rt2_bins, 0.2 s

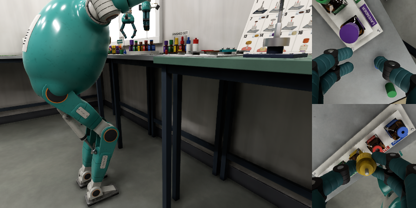R 422 -43 1024, 0 0 -100, -60 -80 0, 17, tips 0 -17 144, 12 18 146, -12 17 146. L 401 163 987, 0 0 -100, -78 62 0, 29, tips 0 23 144, 12 -24 146, -12 -22 146. Base. Camera -270 -1100 883, 56 78 -28, 81 -58 -2

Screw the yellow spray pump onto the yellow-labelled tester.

0 119 146 128 128 128 154 250 128 128 128 128 128 128 128 128 128 130 156 114 128 128 157 190 128 129 128 128 128 128 128 127 129 128 128 128
